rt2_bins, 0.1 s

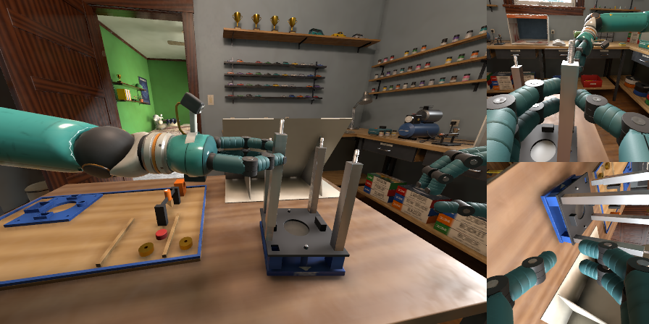R 516 -187 159, 3 81 -59, 2 59 81, 22, tips 0 -20 146, 12 19 146, -12 19 146. L 433 68 221, 38 -92 -4, -92 -38 -3, 9, tips 0 14 144, 12 -13 146, -12 -13 146. Base. Head 19 17. Camera 196 31 285, 90 32 -30, 33 -94 0

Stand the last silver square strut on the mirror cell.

0 128 128 128 128 128 128 211 128 128 128 128 128 128 128 128 128 128 128 128 128 128 128 255 128 128 128 128 128 128 128 128 128 128 128 128 128 128
